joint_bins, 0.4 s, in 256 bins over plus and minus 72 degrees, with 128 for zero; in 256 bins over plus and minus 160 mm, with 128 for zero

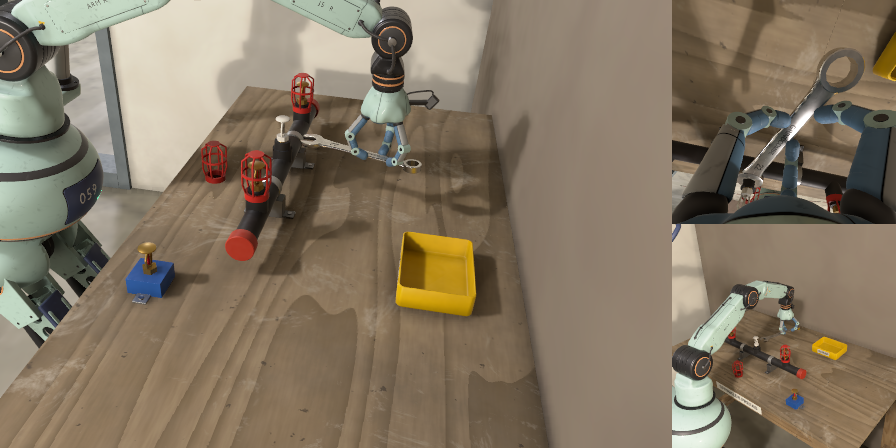R joints -7 51 52 4 66 112, 654 107 926, 4 8 -100, -28 -96 -9, 38, tips 0 0 136, 28 29 133, -28 29 133. Torso joints 268. Base. Camera 697 -987 1471, -10 83 -55, 99 16 7

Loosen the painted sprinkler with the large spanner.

126 121 142 128 121 125 71 128 128 128 128 128 128 128 128 128 128 128 128 128
